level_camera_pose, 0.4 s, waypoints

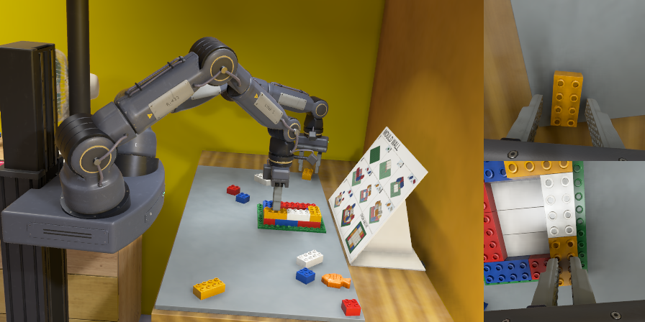R 138 591 1404, 0 100 -1, -2 -1 -100, 13. L 282 622 1826, 0 100 0, -97 0 24, 48. Base. Camera 666, 2 32 95, 100 -7 0
R534648601500600499498499400013 L571655707500600500403500524048 B500500500

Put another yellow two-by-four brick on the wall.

R534647601500600500498500400013 L570658707500600500403500524018
